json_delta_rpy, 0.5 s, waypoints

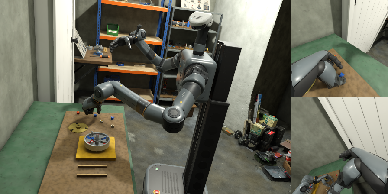R 509 -102 351, -3 92 -38, 100 1 -5, 96, tips 17 -13 122, 29 106 124, 6 107 125, -18 107 121. L 577 219 52, -20 -48 -85, -98 12 17, 14, tips 17 -26 124, 25 -68 125, 6 -44 74, -13 -40 67. Camera 322 1357 648, -1 -92 -38, -99 -5 13

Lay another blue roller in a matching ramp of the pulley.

{"right": {"position": {"x": 0.1, "y": -0.4, "z": -0.2}}, "left": {"position": {"x": -6.8, "y": -3.5, "z": 1.8}, "rotation": {"roll": 3.8, "pitch": -1.5, "yaw": 40.3}, "thumb": {"thumb_x": 0.1, "thumb_y": -0.1, "thumb_z": 0.1}, "index": {"index_x": 0.1, "index_y": 0.9, "index_z": 0.0}, "middle": {"middle_x": 0.0, "middle_y": -0.2, "middle_z": -0.8}, "ring": {"ring_x": 0.0, "ring_y": 0.0, "ring_z": 0.1}}}
